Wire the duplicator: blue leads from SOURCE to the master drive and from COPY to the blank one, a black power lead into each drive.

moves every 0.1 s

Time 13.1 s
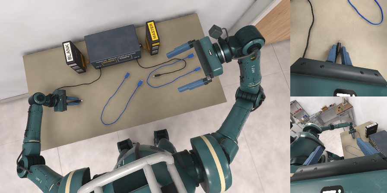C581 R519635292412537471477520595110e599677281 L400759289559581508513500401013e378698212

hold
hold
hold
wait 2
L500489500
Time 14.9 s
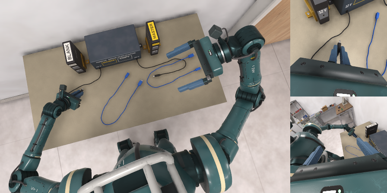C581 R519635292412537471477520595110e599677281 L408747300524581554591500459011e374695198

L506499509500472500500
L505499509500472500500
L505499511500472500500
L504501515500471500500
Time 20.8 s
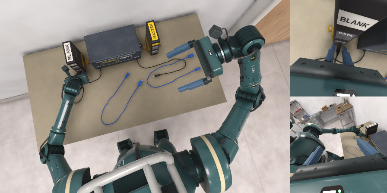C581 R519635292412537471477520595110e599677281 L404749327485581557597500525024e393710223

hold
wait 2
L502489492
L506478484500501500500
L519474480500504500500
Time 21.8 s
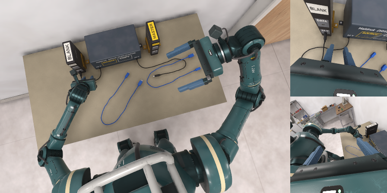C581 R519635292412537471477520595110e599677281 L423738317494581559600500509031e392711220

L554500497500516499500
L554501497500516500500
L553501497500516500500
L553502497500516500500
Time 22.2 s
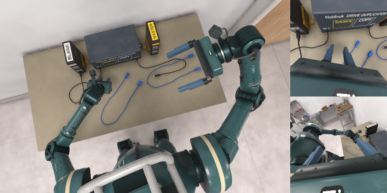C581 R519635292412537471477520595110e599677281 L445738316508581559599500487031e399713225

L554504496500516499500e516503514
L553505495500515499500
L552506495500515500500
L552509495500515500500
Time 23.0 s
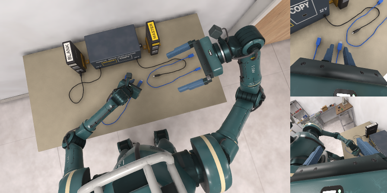C581 R519635292412537471477520595110e599677281 L486748313531580551586500449031e415717234

L507518501
L501511501
hold
hold
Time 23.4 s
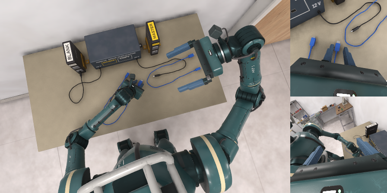C581 R519635292412537471477520595110e599677281 L488752313531580551585500447031e417718234

L499500500
hold
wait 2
L500501501
L500503502
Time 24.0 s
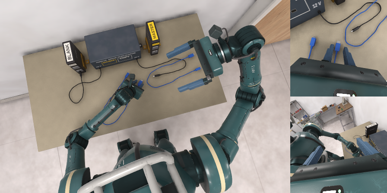C581 R519635292412537471477520595110e599677281 L488753314531580551585500447031e417718234

L501505502
L501506502
L501506502
L500505502
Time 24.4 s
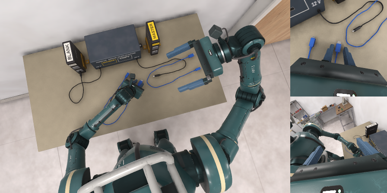C581 R519635292412537471477520595110e599677281 L488755315531580551585500447031e418719234

L500505502
L500505501
L501506500
L500506500
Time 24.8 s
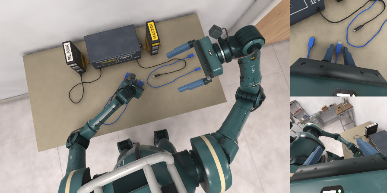C581 R519635292412537471477520595110e599677281 L488757315531580551585500447031e418719234

L500506500
L500506500
L500505500
L500504500
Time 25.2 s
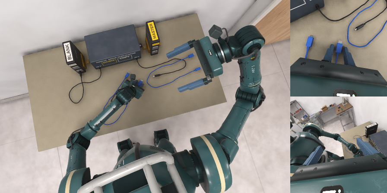C581 R519635292412537471477520595110e599677281 L488759315531580551585500447031e419720233

L500504500
L500505499
L500500500
hold
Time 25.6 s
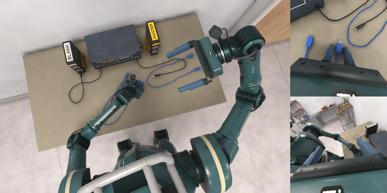C581 R519635292412537471477520595110e599677281 L488760315531580551585500447031e419720233

hold
hold
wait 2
L500500500500500500492
hold
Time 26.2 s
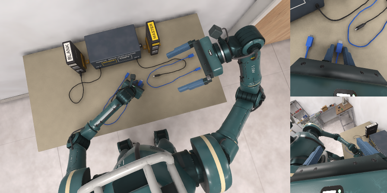C581 R519635292412537471477520595110e599677281 L488760315531580551585500447025e419720233

hold
hold
L500500499500500500477
hold
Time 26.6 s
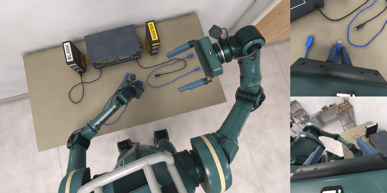C581 R519635292412537471477520595110e599677281 L488760315531580551585500447017e419720233

L500500500
hold
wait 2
L500490500
L499480501500499500500
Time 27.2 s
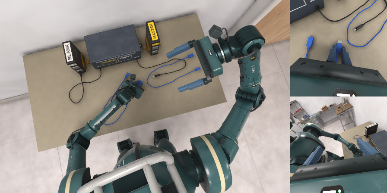C581 R519635292412537471477520595110e599677281 L488757315531580551585500447017e419719233

L494474507500491500500
L490474512500482500500
L488480515500477500500
L486488516500475500500
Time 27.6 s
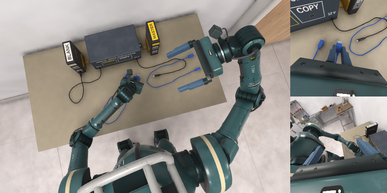C581 R519635292412537471477520595110e599677281 L484748320517580557596500471017e422719236

L485495516500475500500
L484496516500475500500
L484497518500475501500
L484498520500476501500
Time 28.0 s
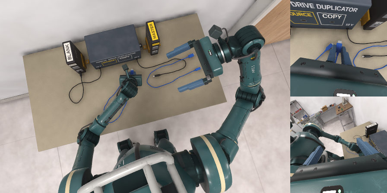C581 R519635292412537471477520595110e599677281 L477746327496580560600500507017e430719238

L486501523500480500500
L487503524500485500500e513489516
L491503521500492500500
L495503515
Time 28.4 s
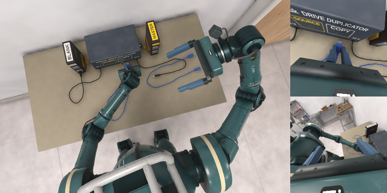C581 R519635292412537471477520595110e599677281 L472747336485580557597500526017e436715244

L497502508
hold
hold
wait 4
L499500500
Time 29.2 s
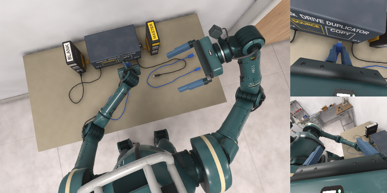C581 R519635292412537471477520595110e599677281 L472748338485580558597500525017e437714245

L497500501
L495500502
L495500503
L496500504
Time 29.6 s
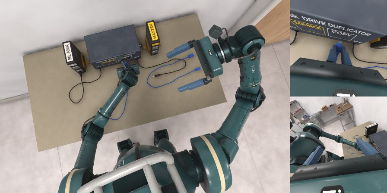C581 R519635292412537471477520595110e599677281 L470748338485580558597500525017e436714245

L498500505
L499500505
L499500505
L499500505
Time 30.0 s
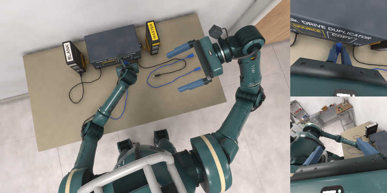C581 R519635292412537471477520595110e599677281 L469748340485580558597500525017e436713247

L499500505
L499500505
L498500506
L498500507
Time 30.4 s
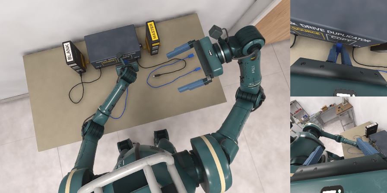C581 R519635292412537471477520595110e599677281 L469748342485581557597500525017e437712248

L497500508
L497500509
L497500510
L497500511
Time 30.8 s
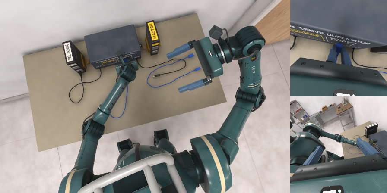C581 R519635292412537471477520595110e599677281 L469748343485581556597500525017e437711249

L497500510502500501500
L496500513
L500501501501500500500
hold
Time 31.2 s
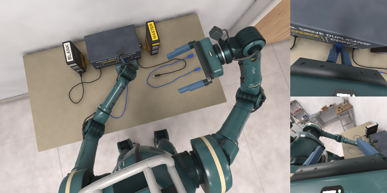C581 R519635291412537471477520595110e599677281 L469748343485582556597500526017e438711249

hold
hold
hold
hold
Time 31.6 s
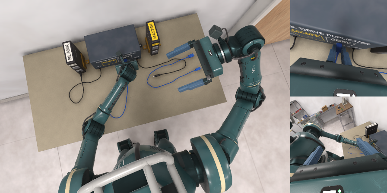C581 R519635292412537471477520595110e599677281 L469748343485581557597500526017e438711249

L500500500502500500500
L500500499
hold
hold
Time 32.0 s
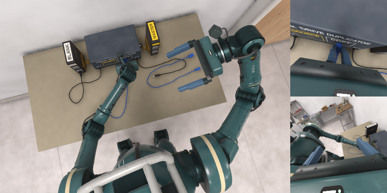C581 R519635292412537471477520595110e599677281 L469748343485580558597500526017e437712248

L500499499500500500513
hold
L500500499
hold
hold
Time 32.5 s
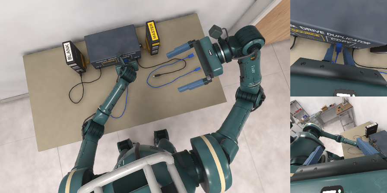C581 R519635292412537471477520595110e599677281 L469747343485580558597499526030e437712248

hold
L502489492
L503480483500502500500
L501484476500511500500
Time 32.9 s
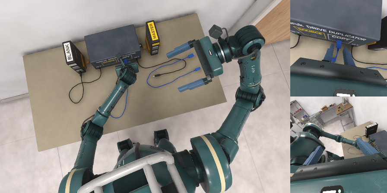C581 R519635292412537471477520595110e599677281 L470742339487580559597499523030e436713247

L498495472500520500497
L494507473500526500500
L493515477500528500500
L492520479500528500500
